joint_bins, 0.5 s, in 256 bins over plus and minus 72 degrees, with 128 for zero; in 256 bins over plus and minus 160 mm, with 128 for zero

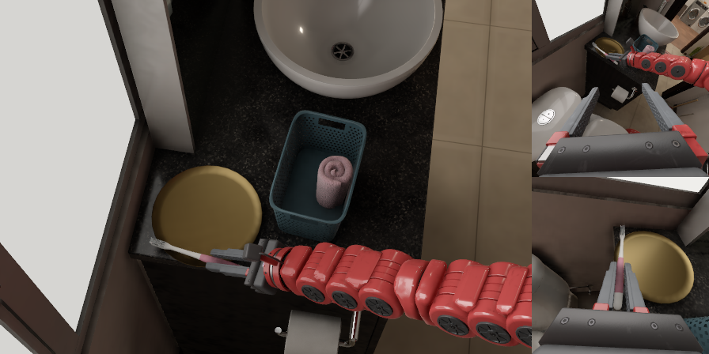R joints 22 12 -4 7 2 -2 164, 745 -319 36, 80 -17 -58, -16 -98 8, 13. L joints -25 9 28 17 -78 28 -39, 617 -15 261, 15 -81 -57, -79 -44 41, 80. Torso joints 854. Camera 558 140 1344, 9 -43 -90, -99 -17 -2

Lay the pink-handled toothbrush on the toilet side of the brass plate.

128 132 128 121 124 134 133 0 128 128 128 128 128 128 128 255 128
